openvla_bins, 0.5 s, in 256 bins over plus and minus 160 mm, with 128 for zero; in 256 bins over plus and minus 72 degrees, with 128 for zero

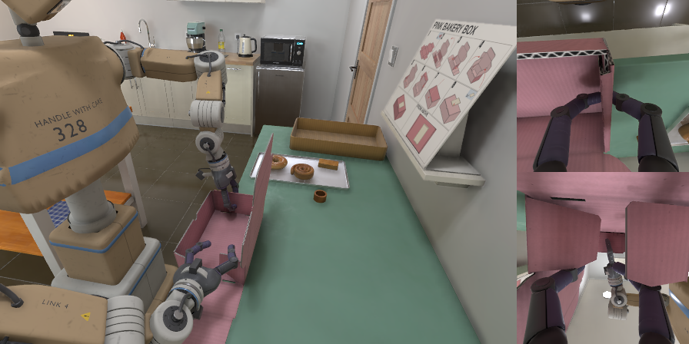R -101 179 651, 19 -30 93, -98 -11 17, 42, tips 0 -36 146, 0 23 147. L -73 105 861, 25 83 50, 19 -54 82, 2, tips 0 12 141, 0 -7 138. Base. Camera 573, 2 -85 -52

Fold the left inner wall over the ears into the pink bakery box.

128 128 128 128 128 128 83 128 128 128 128 128 128 129 125 132 112 130 133 0 128 128 128 128 128 128 128 128 128
